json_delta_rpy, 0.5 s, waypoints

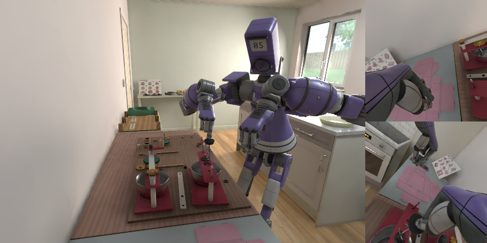R 496 10 254, 8 1 -100, 67 74 6, 0, tips 26 40 123, 16 54 125, 6 45 63, -10 43 55. L 531 221 274, 0 0 -100, -100 0 0, 0, tips 14 -41 124, 24 -50 125, 6 -50 125, -10 -41 61. Base. Camera 1086 544 542, -62 -73 -28, -76 65 0

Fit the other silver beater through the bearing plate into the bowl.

{"right": {"position": {"x": 0.0, "y": -0.1, "z": -14.5}, "rotation": {"roll": 0.1, "pitch": -0.2, "yaw": -0.2}, "thumb": {"thumb_x": -9.2, "thumb_y": 11.8, "thumb_z": -4.4}, "index": {"index_x": 2.9, "index_y": -18.2, "index_z": -7.6}, "middle": {"middle_x": 0.0, "middle_y": 0.0, "middle_z": -0.1}, "ring": {"ring_x": 0.0, "ring_y": -0.4, "ring_z": 0.3}}, "left": {"position": {"x": 0.2, "y": -0.2, "z": 0.0}, "thumb": {"thumb_x": 0.4, "thumb_y": -3.5, "thumb_z": -1.0}, "index": {"index_x": -0.4, "index_y": 1.3, "index_z": -0.5}, "middle": {"middle_x": 0.6, "middle_y": 1.6, "middle_z": -0.8}, "ring": {"ring_x": 0.0, "ring_y": 0.0, "ring_z": -0.1}}, "base": {"forward": 0.0, "left": -0.3, "turn_left": 0.0}}
